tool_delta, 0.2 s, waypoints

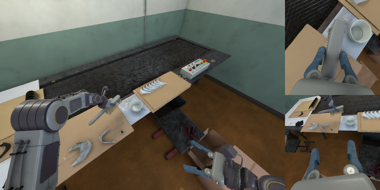R 170 391 51, -70 52 49, 55 -3 83, 72. L -227 567 398, 26 86 44, 87 0 -50, 35. Base. Camera 715, 0 77 64, 100 0 0

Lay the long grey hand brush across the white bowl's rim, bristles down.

R500500500500500500500 L534536521505501493465 B500500500
